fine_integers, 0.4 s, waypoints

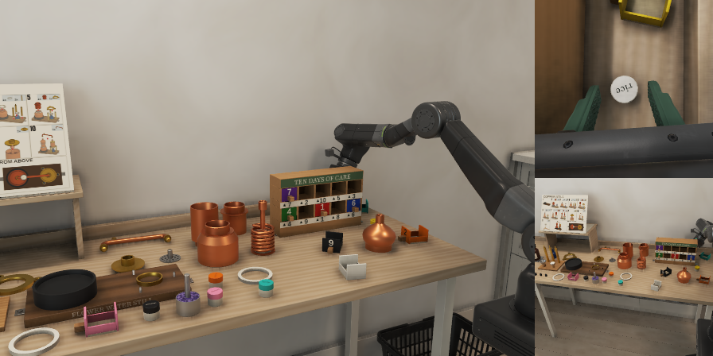R 753 188 54, -5 49 -87, 100 9 -1, 53. Base. Camera -600 1034 506, 89 -40 -23, -41 -91 0
75288,18778,5443,-18317,-20031,-4811,5273,0,0,0

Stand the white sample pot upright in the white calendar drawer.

75300,19190,3424,-18259,-20108,-4907,4973,1,-16,-1
